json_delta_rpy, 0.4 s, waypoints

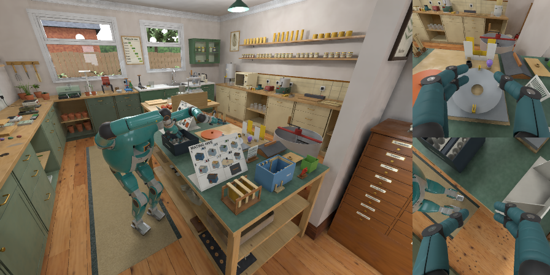R 488 30 286, -16 42 -90, 94 34 0, 45, tips 0 -31 146, 12 31 147, -12 31 147. L 571 524 278, 32 88 -35, 94 -34 1, 45, tips 0 32 145, 12 -30 146, -12 -30 147. Base. Camera 1244 -706 792, -51 75 -43, 83 56 -1

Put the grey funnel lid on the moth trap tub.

{"right": {"position": {"x": -0.5, "y": -0.8, "z": 0.0}, "rotation": {"roll": 0.0, "pitch": 0.0, "yaw": 0.1}, "thumb": {"thumb_x": 0.0, "thumb_y": -0.1, "thumb_z": 0.0}, "index": {"index_x": 0.0, "index_y": 0.1, "index_z": -0.1}, "middle": {"middle_x": 0.0, "middle_y": 0.1, "middle_z": -0.1}}, "left": {"position": {"x": -0.7, "y": 1.2, "z": -0.5}, "rotation": {"roll": -0.4, "pitch": 0.3, "yaw": 0.3}, "thumb": {"thumb_x": 0.0, "thumb_y": 0.3, "thumb_z": -0.1}, "index": {"index_x": 0.0, "index_y": -0.1, "index_z": -0.2}, "middle": {"middle_x": 0.0, "middle_y": -0.1, "middle_z": -0.1}}, "base": {"forward": 5.2, "left": -6.9, "turn_left": 3.0}}
